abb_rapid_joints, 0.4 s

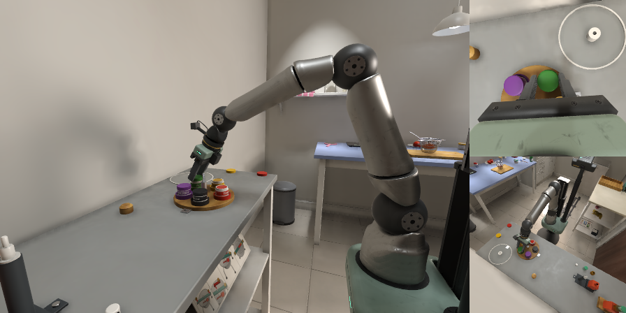R joints -18 16 -20 100 7 34 -1, 632 6 63, 51 -3 -86, -6 -100 0, 43. Torso joints 293. Base. Camera 228 657 288, 36 -91 -21, -93 -37 -1
MoveAbsJ [-17.9,16.4,-19.9,100.5,6.9,33.7,-0.9], vmax, fine, tool0;
g_MoveTo 43.2;
Set_torso [293.2];
Set_base [0.0,0.0,0.0];

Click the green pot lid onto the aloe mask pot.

MoveAbsJ [-17.4,17.6,-19.3,102.2,7.8,30.8,-1.5], vmax, fine, tool0;
g_MoveTo 33.4;
Set_base [-0.1,0.0,0.0];
